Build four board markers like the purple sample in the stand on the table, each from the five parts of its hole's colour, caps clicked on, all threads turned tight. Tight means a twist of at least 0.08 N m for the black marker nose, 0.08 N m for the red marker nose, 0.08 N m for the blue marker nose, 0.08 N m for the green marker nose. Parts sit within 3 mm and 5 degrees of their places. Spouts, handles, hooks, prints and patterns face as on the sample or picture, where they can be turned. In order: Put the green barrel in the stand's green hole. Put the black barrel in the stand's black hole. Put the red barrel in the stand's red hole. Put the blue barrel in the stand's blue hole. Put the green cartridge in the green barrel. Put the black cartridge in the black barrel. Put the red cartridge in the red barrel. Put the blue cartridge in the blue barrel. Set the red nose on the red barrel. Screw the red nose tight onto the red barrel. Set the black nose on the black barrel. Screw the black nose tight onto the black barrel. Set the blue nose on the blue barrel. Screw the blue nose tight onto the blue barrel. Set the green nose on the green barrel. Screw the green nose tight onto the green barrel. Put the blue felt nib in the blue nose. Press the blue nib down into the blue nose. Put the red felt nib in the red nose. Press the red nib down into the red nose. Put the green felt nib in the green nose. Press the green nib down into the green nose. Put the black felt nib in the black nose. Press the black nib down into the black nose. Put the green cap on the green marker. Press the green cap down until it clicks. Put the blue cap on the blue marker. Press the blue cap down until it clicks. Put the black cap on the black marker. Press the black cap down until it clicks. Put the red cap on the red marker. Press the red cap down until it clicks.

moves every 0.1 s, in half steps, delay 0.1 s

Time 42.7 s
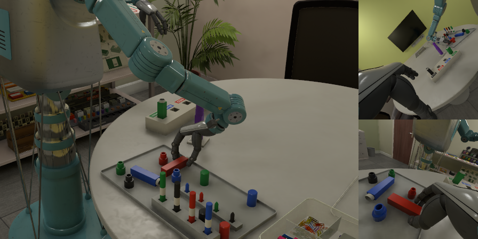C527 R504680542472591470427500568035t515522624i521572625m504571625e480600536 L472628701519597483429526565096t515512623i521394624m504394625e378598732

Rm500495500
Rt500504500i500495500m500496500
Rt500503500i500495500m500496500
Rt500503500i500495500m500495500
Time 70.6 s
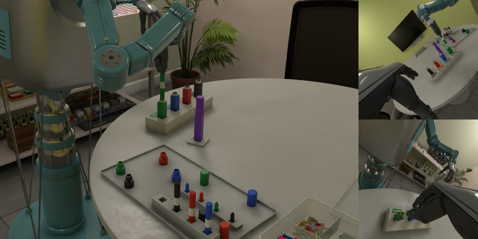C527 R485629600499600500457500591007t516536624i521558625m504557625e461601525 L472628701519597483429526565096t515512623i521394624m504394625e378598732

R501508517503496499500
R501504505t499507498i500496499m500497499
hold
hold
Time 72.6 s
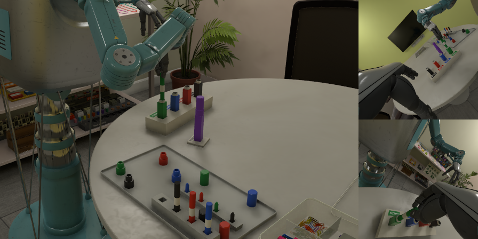C527 R485636604500600501455499589007t515536624i521558625m504558626e461602526 L472628701519597483429526565096t515512623i521394624m504394625e378598732

R500544500
R500548500
R500548500
R500548500
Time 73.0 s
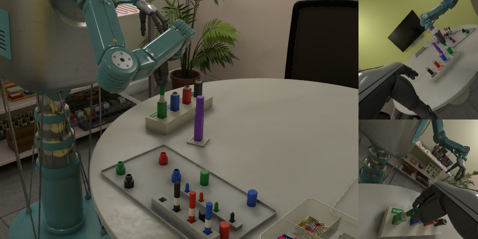C527 R485646604500600501455499589007t515536624i521558625m504558626e459605527 L472628701519597483429526565096t515512623i521394624m504394625e378598732

R500546500
R499538502
R499528502
R500516500
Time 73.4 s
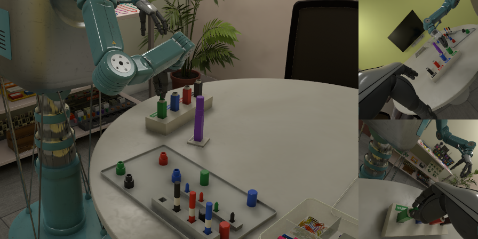C527 R485654604500600501455499589007t515536624i521558625m504558626e457607528 L472628701519597483429526565096t515512623i521394624m504394625e378598732

hold
hold
Rt501507498m501496498
Rt500505499i499497499
R500500500t500502500i500499500m500499500
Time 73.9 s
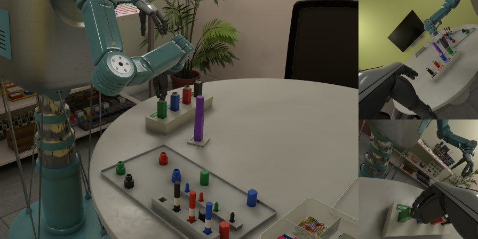C527 R485655604500600501455499589007t516535625i521558625m504557625e457607528 L472628701519597483429526565096t515512623i521394624m504394625e378598732

R500502500t499500500i500501500m499501500
R500500500t500499500i500501500m499502500
R501496498t500498500i500502500m500502500
R501484494499504502500t500498500i500503500m500503500
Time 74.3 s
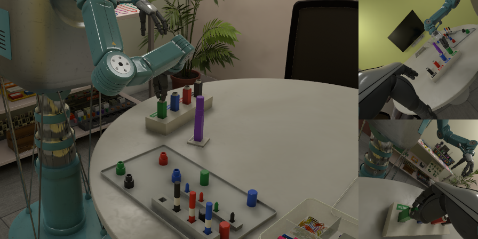C527 R485655604500600501455499589010t515534625i521559626m503559626e457607528 L472628701519597483429526565096t515512623i521394624m504394625e378598732

R502476482499508502500t500495500i500506500m500506500
R505476449500524500500t500493500i500507500m500507500
R511482417500542500500e402488473
R511488397500556500500
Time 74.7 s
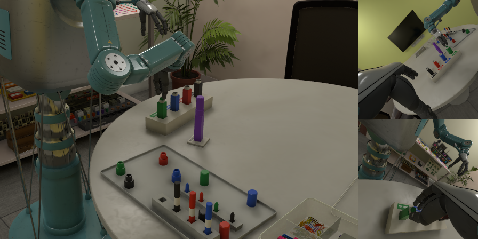C527 R487650594499600501471499596024t515527625i521567626m503566626e446604523 L472628701519597483429526565096t515512623i521394624m504394625e378598732

R512492392498562499500
R513494395498566499500e386500510
R514496401498568499500e397518531
R511498406497570501500e412512533
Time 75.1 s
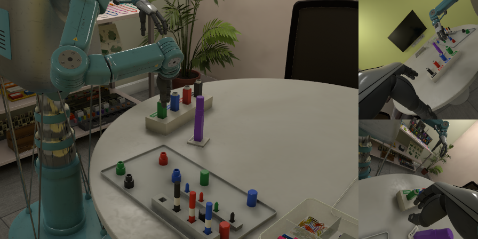C527 R489649574500600501513499599026t515526625i521567626m503567626e421604525 L472628701519597483429526565096t515512623i521394624m504394625e378598732

R511498409499570502500
R512498411500570500500
R510500415498570499500
R509500416498570499500
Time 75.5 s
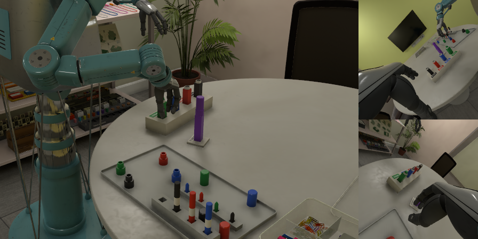C527 R491648555500600501560500580026t515526625i521567626m503567626e407604531 L472628701519597483429526565096t515512623i521394624m504394625e378598732

R511500417500570500500
R512500416500570500500
R512500416498570499500
R511500417498570499500e493522524
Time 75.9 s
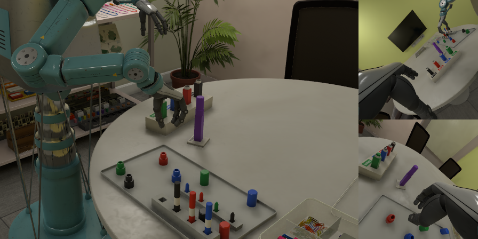C527 R493648537500600501592500539026t515526625i521567626m503567626e402606536 L472628701519597483429526565096t515512623i521394624m504394625e378598732

R512500416498570499500e504526521
R511500413500570500500e512524515
R510500410500570500500e519520507
R512502407497568501500e525514497
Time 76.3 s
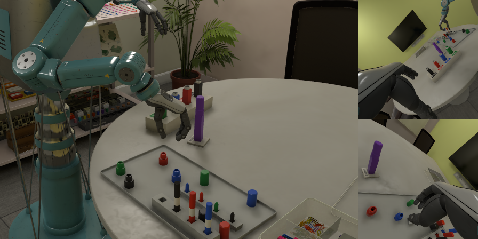C527 R495648518500600501599500488026t515526625i521567626m503567626e404610539 L472628701519597483429526565096t515512623i521394624m504394625e378598732

R513504405497568501500
R515504399499568502500
R514506396500564500500
R513508405498554499500
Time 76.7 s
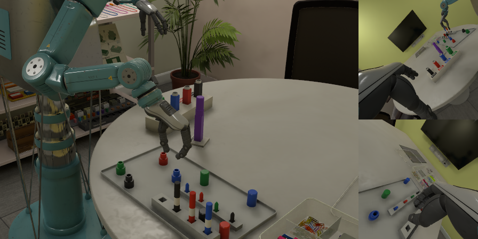C527 R498649497500600501581501441026t515526625i521567626m503567626e413614536 L472628701519597483429526565096t515512623i521394624m504394625e378598732

R512510418497542501500
R509512442497528501500
R507514465497516501500
R503510483499508502500
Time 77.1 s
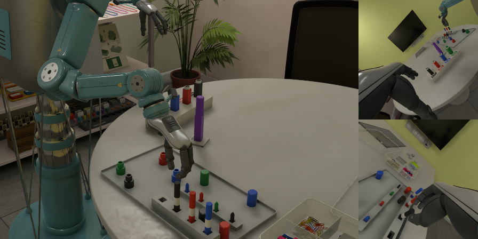C527 R500651481500600501562500421026t515526625i521567626m503567626e421615534 L472628701519597483429526565096t515512623i521394624m504394625e378598732

hold
hold
hold
hold
R501512503
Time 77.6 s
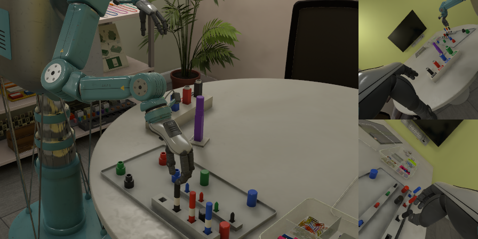C527 R500652480500600500560500420026t515526625i521567626m503567626e422615534 L472628701519597483429526565096t515512623i521394624m504394625e378598732

R501524503
R500528500
R500524500
R500516500
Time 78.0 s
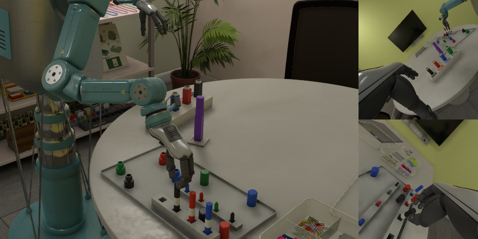C527 R500657480500600500560500420026t515526625i521567626m503567626e422616536 L472628701519597483429526565096t515512623i521394624m504394625e378598732

hold
R500500500
hold
Rt500505500i500496500m501496500
Rt500508500i500494500m501494500
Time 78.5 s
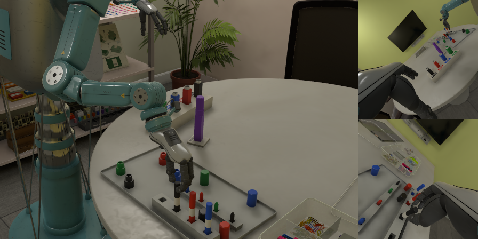C527 R500658480500600500560500420024t515527625i521566626m504566626e423617536 L472628701519597483429526565096t515512623i521394624m504394625e378598732

Ri500494500m500494500
Rt500507499i500494499m500494499
Rt500506499i500494499m500494499
Rt500504500i500495500m500494500
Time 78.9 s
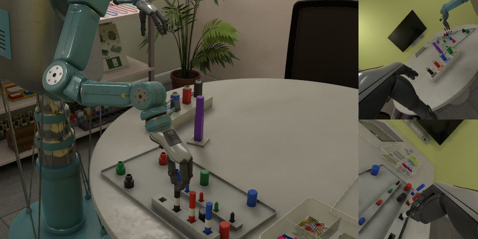C527 R500658480500600500560500420009t515535625i522560625m504558625e422617536 L472628701519597483429526565096t515512623i521394624m504394625e378598732

Rt500501500i499500500m500499500
Rt500505498i499498499m500500499
Rt501510496i499496498m500499498
Rt501512496i500493497m500497498
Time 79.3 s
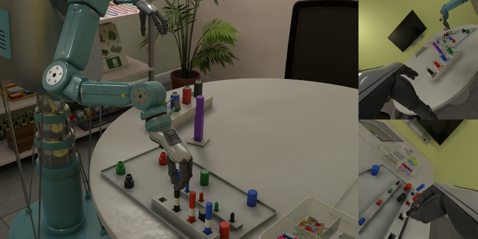C527 R500658480500600500560500420008t515536624i521559625m504558625e422617536 L472628701519597483429526565096t515512623i521394624m504394625e378598732

R500498500t501510497
R500484500
R501466503498498499500
R507446519498494499500
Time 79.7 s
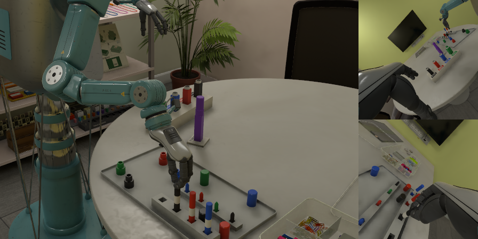C527 R500653481500600500561500421007t515536624i522559625m504558625e422616535 L472628701519597483429526565096t515512623i521394624m504394625e378598732

R515436540500490500500
R531442573500486500500
R543456599502480501500
R554466611502474501500
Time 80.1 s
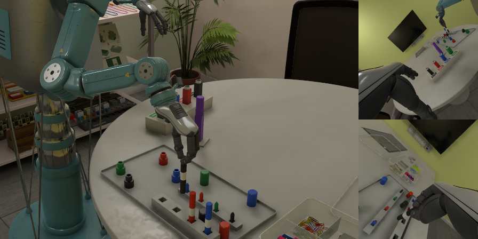C527 R506643495500600499568499427007t515536624i522559625m504558625e423615534 L472628701519597483429526565096t515512623i521394624m504394625e378598732

R559474611500472500500
R560478612501470498500
R560480612503468499500
R559482614502466501500
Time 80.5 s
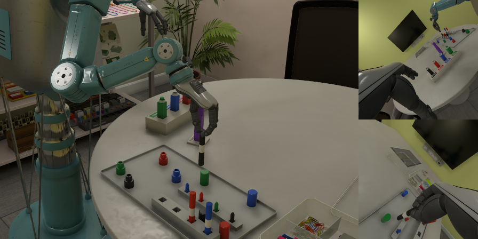C527 R519638519501600500583499444007t515536624i522559625m504558625e431617534 L472628701519597483429526565096t515512623i521394624m504394625e378598732

R556484616500466500500
R550484617501464498500e554496496
R545484619503462499500
R535486622500460500500
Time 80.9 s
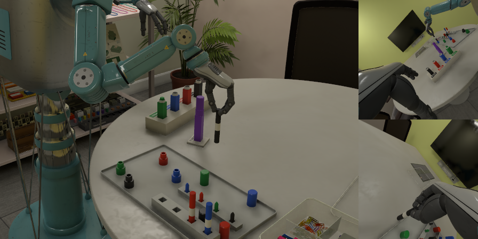C527 R530634544501600500595499468007t515536624i522559625m504558625e443616533 L472628701519597483429526565096t515512623i521394624m504394625e378598732

R527488624500460500500
R514488626503460499500
R506488628503460499500
R496488629501460498500
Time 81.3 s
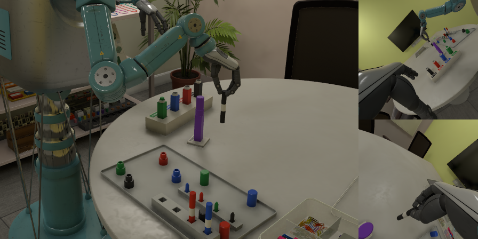C527 R534632571501600500600499497007t515536624i522559625m504558625e455616535 L472628701519597483429526565096t515512623i521394624m504394625e378598732

R488490626500460500500
R479492626502462501500
R472492626502464501500e558492524
R468492626503466499500e559492529
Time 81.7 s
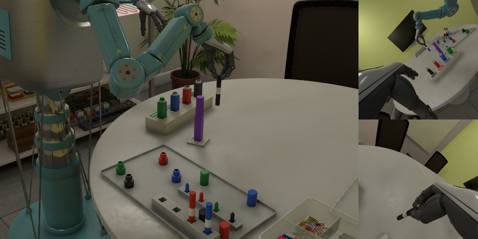C527 R530630598501600499597499525007t515536624i522559625m504558625e467614540 L472628701519597483429526565096t515512623i521394624m504394625e378598732

R466492625503466499500e561496542
R464494624502468501500
R464496624502472501500
R469498619502474501500
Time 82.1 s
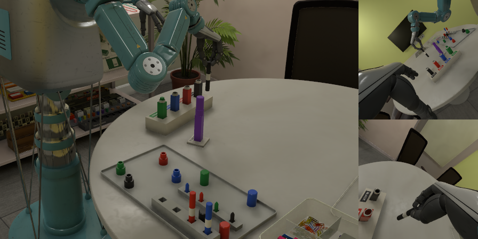C527 R522629625501600500589499546007t515536624i522559625m504558625e481614551 L472628701519597483429526565096t515512623i521394624m504394625e378598732

R473498613502478501500
R481500596503482499500
R488502577503486499500
R495508553502490501500
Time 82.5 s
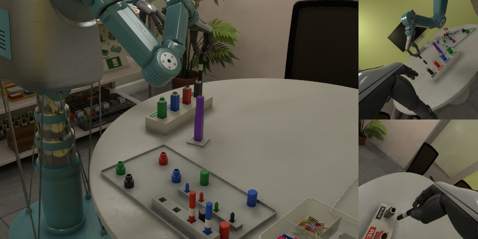C527 R518629647501600500581499559007t515536624i522559625m504558625e487616568 L472628701519597483429526565096t515512623i521394624m504394625e378598732

R499512532
R500510516
hold
hold
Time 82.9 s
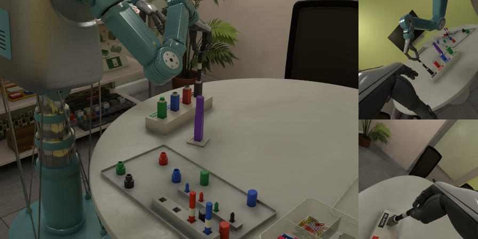C527 R518630650501600500580499560007t515536624i522559625m504558625e487617572 L472628701519597483429526565096t515512623i521394624m504394625e378598732

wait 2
R497500501
R495502504499500497500
R495506504
R498506503
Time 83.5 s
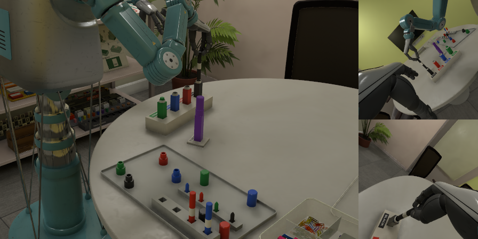C527 R517631650502600500580498560007t515536624i522559625m504558625e487617572 L472628701519597483429526565096t515512623i521394624m504394625e378598732

R500508500
R500510500
R500510500
R500510500
